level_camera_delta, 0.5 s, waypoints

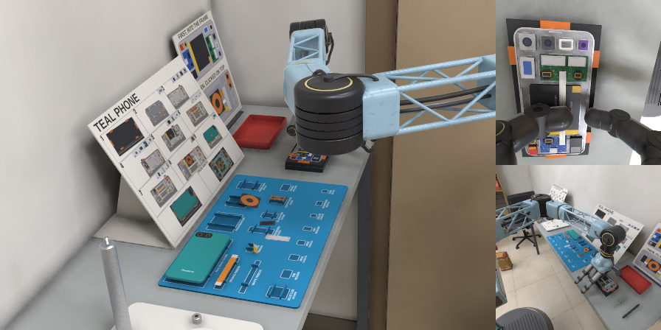R 133 731 1477, 8 100 -2, 94 -9 -32, 12, tips 0 -18 156, 30 125 157, 0 17 160, -30 125 157. Camera 759, -3 46 89, 100 7 0

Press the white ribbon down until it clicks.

R500490505500500500502t500498504i500499501m500500500r500500500
